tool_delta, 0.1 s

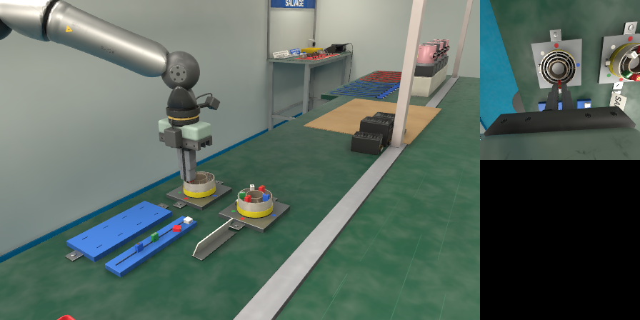R -120 320 714, 0 100 0, 82 0 -57, 6. Base. Camera 386, -1 37 93, 100 1 0

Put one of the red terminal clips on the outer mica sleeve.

R500500506500500500494 B500500500
